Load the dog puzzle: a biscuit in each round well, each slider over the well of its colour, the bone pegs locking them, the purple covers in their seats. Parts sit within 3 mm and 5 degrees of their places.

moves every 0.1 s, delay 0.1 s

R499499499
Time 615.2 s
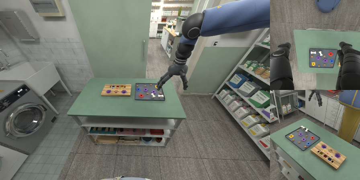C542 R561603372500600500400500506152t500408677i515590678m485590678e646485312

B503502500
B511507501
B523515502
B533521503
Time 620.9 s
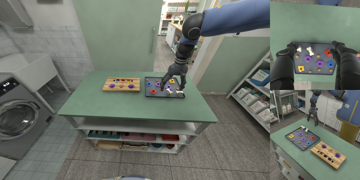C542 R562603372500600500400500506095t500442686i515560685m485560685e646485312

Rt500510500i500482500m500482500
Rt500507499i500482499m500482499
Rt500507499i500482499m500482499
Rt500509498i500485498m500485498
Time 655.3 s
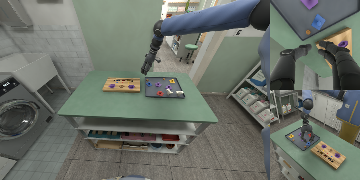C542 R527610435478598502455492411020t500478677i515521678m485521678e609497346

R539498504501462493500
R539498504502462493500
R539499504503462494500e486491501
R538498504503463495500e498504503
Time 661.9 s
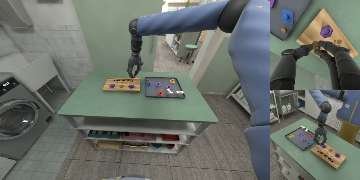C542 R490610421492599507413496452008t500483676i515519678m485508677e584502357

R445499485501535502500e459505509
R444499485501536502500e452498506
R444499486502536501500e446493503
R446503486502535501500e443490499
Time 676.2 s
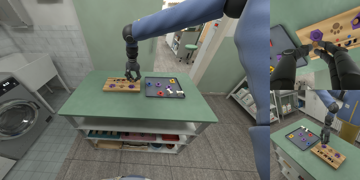C542 R493616409502599515410495544007t500482676i515518679m485507677e584493353

R497511497
hold
R499498499501500500500
hold
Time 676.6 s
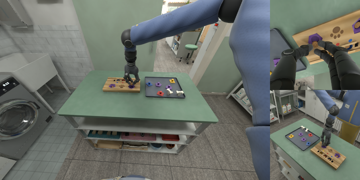C542 R492619408501599515410494544007t500482676i515518679m485507677e584495354

hold
hold
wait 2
R499508500
R499516500
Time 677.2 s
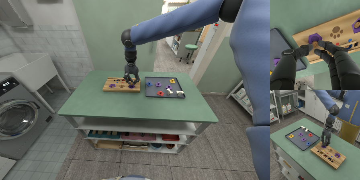C542 R493619408501599516410494544007t500482676i515518679m485507677e584495354

R499517500e497511506
R499510500
R499504499
Ri500493497
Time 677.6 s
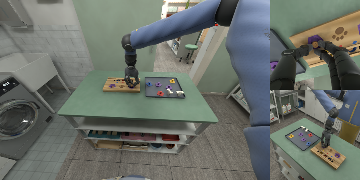C542 R493625409501599516410494544007t500483676i515518679m485507677e583498355

hold
hold
Rt500502500i500497499
Rt500501500i500500501
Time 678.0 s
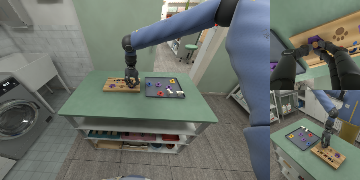C542 R493625409501599516410494544007t500483676i515518678m485507677e583498356

Rt500499500i500502500m500502500
Rt500497500i500502500m500503500
Rt500495499i500503499m500505500
Rt500495500i500503500
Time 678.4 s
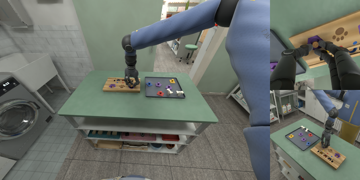C542 R493625409501599516410494544011t500481676i515520679m485509677e583498356

Ri500501500
Rt500497501
Rt500497501
hold
R499496499t500497501
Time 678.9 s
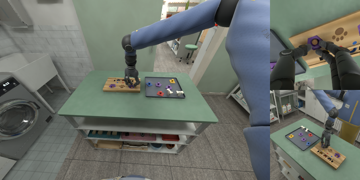C542 R493625409501599516410494544016t500478676i515522679m485512677e583498356

R499491499
R496480502499497500500t500499500m500503500
R492467508497492500500t500502500i500499500m500507501
R484463518495487500500m500507501e480485497
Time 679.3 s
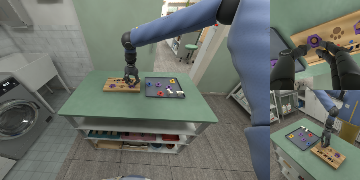C542 R491618410500599514408495539020t500476677i515522679m485515677e583495354

R473472530493484499500m500505501e461491502
R464483539493482499500e444500508
R462488544493482499500e434505509
R467487538495485499500m500501500
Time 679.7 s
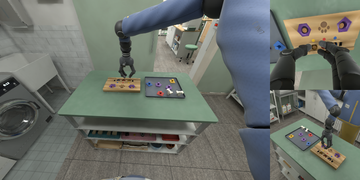C542 R479609425499600503401498517020t500478677i515521679m485519678e563492356

R475485526497490499500
R485486514500495499500
R493491505501498500500
hold
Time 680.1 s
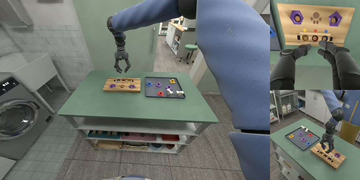C542 R472605432500600500400500507020t500478677i515521679m485520678e549492355

hold
hold
hold
hold
hold
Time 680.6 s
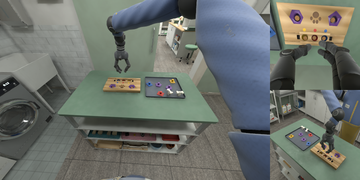C542 R472605433499600500400499507020t500478677i515521679m485520678e549493355

hold
R501499499
R501500499500500499500
hold
hold
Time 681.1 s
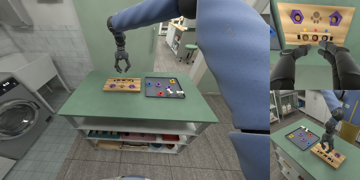C542 R472605433500600500400500507020t500478677i515521679m485520678e549493355

hold
R494508498500500505500t500496500i500504499m500505500
R489518497501500510500t500488500i500512499m500513500
R486530497501500514500t500486500i500514500m500514500
